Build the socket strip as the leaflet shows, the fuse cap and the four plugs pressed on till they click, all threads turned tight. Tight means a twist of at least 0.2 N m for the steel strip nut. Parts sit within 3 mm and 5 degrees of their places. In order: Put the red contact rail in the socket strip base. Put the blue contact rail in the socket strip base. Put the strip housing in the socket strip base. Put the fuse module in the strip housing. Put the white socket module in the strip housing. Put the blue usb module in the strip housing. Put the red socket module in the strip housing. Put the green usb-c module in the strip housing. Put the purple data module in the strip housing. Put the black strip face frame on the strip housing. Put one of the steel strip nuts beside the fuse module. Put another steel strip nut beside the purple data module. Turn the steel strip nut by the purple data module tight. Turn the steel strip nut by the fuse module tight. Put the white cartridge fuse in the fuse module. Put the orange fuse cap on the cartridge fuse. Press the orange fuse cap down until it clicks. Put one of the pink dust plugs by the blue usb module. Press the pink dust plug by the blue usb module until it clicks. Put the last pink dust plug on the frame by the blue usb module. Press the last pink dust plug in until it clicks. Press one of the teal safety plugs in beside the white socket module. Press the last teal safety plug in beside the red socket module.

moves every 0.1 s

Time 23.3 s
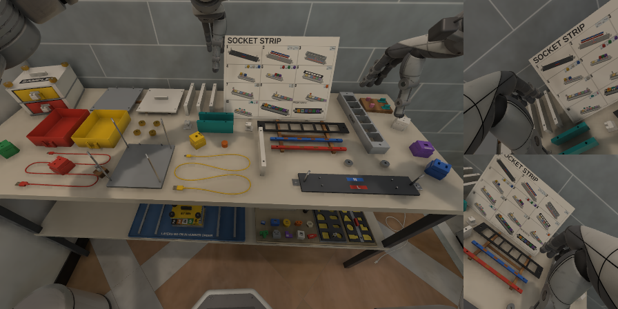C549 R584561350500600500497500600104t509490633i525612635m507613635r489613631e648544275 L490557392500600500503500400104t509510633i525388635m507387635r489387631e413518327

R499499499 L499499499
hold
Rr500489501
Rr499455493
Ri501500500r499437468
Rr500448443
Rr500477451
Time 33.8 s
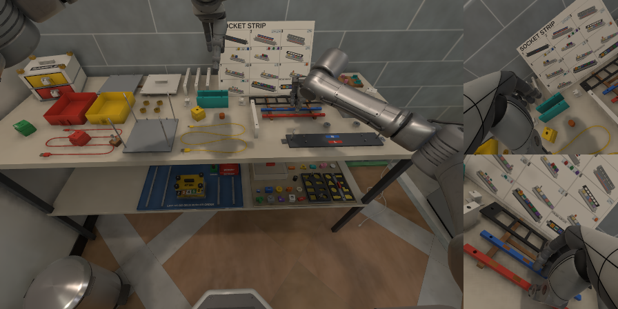C549 R562614415500600500497500600022t515531634i525570635m506570635r489544572e613575316 L490557391500600500503500400104t509510633i525388635m507387635r489387631e413517326

R499517498
R500516498
R500512499
R499506499
Re498499502
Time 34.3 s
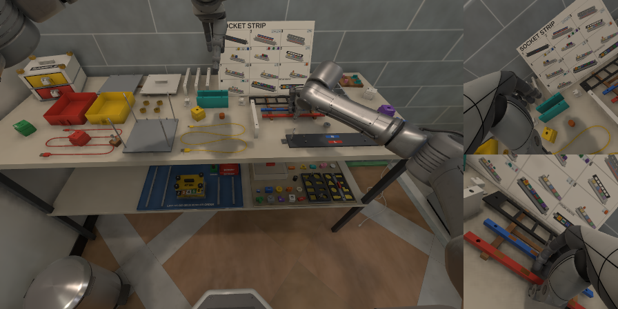C549 R562622415500600500497500600022t515531634i525570635m506570635r489544572e612579315 L490557391500600500503500400104t509510633i525388635m507387635r489387631e413517326

hold
hold
Rt500503500i500499500m500498500
Rt501506500i500496500m500495500
Rt501506500
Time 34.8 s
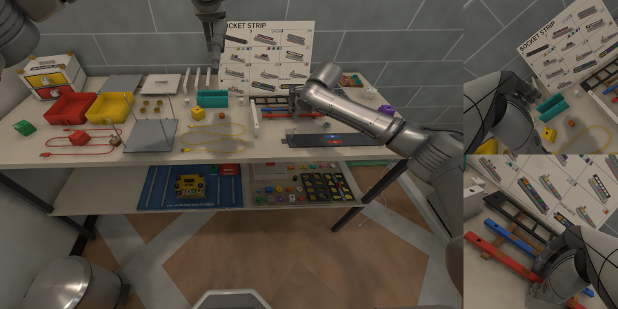C549 R562622415500600500497500600016t516535635i525567635m506566635r489544572e613579315 L490557391500600500503500400104t509510633i525388635m507387635r489387631e413517326

Rt501505500i500496500m500495500
Rt501505500i500496500m500495500
Rt501505500i500496500m500495500
Rt500500499i500495500m500500499
Rt500502499i500499500m500498499
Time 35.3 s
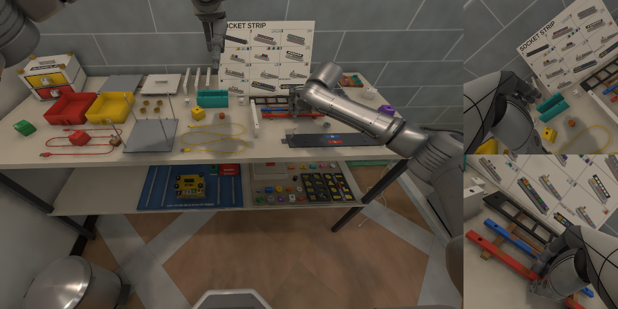C549 R562622415500600500497500600009t516537635i526562636m506563635r489544572e613579315 L490557391500600500503500400104t509510633i525388635m507387635r489387631e413517326

Rt501509497i499498499m500495498r500500499
Rt502517495i499496498m500493497r500500497
R500497499t502520493i499493497m500491496
R500488499t502519494i499492497r500500497
R499477499t502517494r500500497
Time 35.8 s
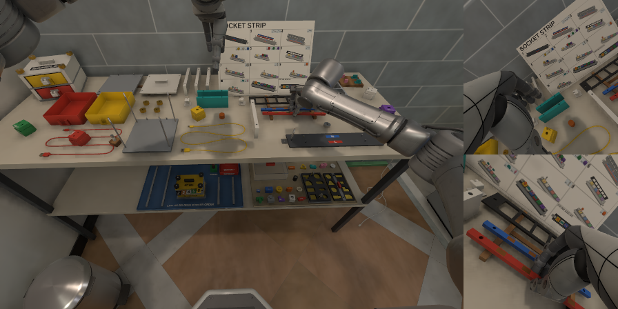C549 R563619415500600500497500600006t517540634i526563635m507562635r489544568e613578315 L490557391500600500503500400104t509510633i525388635m507387635r489387631e413517326

R499468498t502517494r500500497
R499462497t502517494m499490496r500500497
R502460494t502517494r500501497
R508463489t502517494r500501497
R519475477t502517494m499490495r500501497e522487485
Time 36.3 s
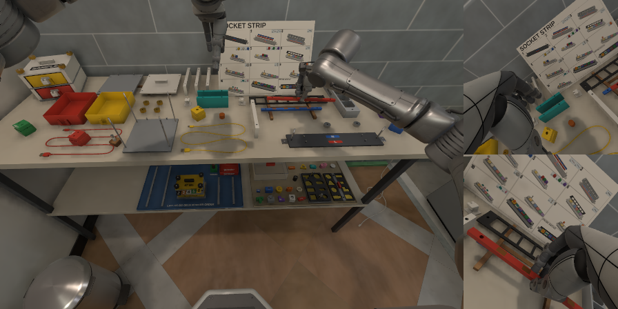C549 R566600411500600500497500600006t517540634i526563635m507562636r489545563e616569315 L490557391500600500503500400104t509510633i525388635m507387635r489387631e413517326

R529488465t502517494r500501497e533491473
R534496459t502517494e536494466
R535499458t502517494r500501499e535494462
R534499458t502517494e533491460
R533501459t502517494e530489459
